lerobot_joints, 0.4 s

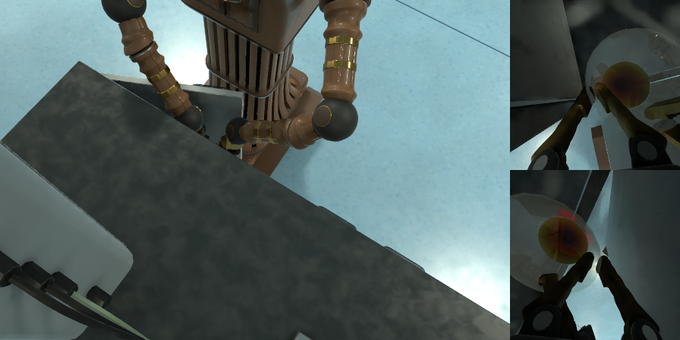R joints 83 -17 38 64 -73 -42 -25, 414 73 118, 2 1 -100, -97 -23 -2, 7. L joints 71 32 52 98 9 47 -60, 467 152 110, 57 -14 -81, -3 -99 15, 2. Torso joints 272. Camera 769 454 1271, -33 -17 -93, -54 84 4
{"right_j1.pos": 83.4, "right_j2.pos": -16.9, "right_j3.pos": 38.5, "right_j4.pos": 64.5, "right_j5.pos": -73.3, "right_j6.pos": -42.0, "right_j7.pos": -25.3, "right_grip.pos": 7, "left_j1.pos": 71.3, "left_j2.pos": 31.9, "left_j3.pos": 52.4, "left_j4.pos": 98.3, "left_j5.pos": 9.2, "left_j6.pos": 47.1, "left_j7.pos": -60.1, "left_grip.pos": 2, "t1.pos": 272.0}

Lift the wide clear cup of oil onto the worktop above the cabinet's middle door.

{"right_j1.pos": 86.1, "right_j2.pos": -16.8, "right_j3.pos": 38.4, "right_j4.pos": 68.0, "right_j5.pos": -73.2, "right_j6.pos": -42.1, "right_j7.pos": -22.3, "right_grip.pos": 0, "left_j1.pos": 71.7, "left_j2.pos": 33.6, "left_j3.pos": 53.6, "left_j4.pos": 101.1, "left_j5.pos": 8.6, "left_j6.pos": 48.3, "left_j7.pos": -60.8, "left_grip.pos": 0, "t1.pos": 272.1}
